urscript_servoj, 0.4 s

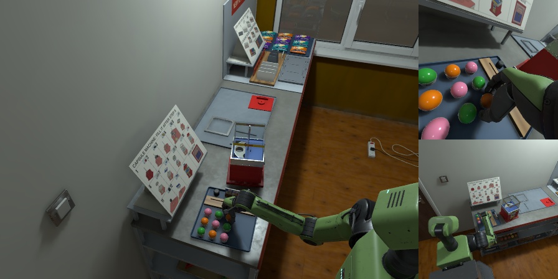R joints 16 19 95 -89 50, 532 -322 28, -3 16 -99, 64 -76 -14, 46, tips 15 16 124, 24 77 125, 6 78 126, -10 40 66. Torso joints 719. Base. Camera 335 426 1210, 26 -69 -67, -94 -34 -2
servoj([0.2717, 0.3365, 1.6620, -1.5512, 0.8734])
rq_move(133)
set_thumb([0.015, 0.016, 0.124])
set_index([0.024, 0.077, 0.125])
set_middle([0.006, 0.078, 0.126])
set_ring([-0.010, 0.040, 0.066])
set_torso([0.719])
set_base([0.000, 0.000, 0.0000])

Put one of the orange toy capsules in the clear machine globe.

servoj([0.2708, 0.3363, 1.6617, -1.5458, 0.8735])
rq_move(158)
set_thumb([0.015, 0.021, 0.124])
set_index([0.024, 0.072, 0.125])
set_middle([0.006, 0.073, 0.126])
set_ring([-0.010, 0.041, 0.066])
